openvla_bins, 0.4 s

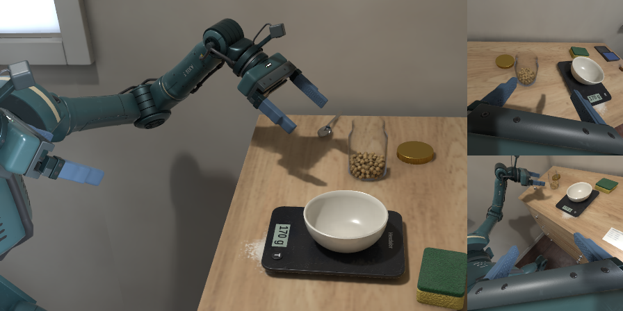R -220 1 883, 54 22 81, 70 42 -58, 110. L 130 -79 1222, 72 68 -16, -57 44 -69, 107. Camera 1572, -8 -86 -50

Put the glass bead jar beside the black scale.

128 128 128 128 128 128 255 174 128 143 132 122 127 248
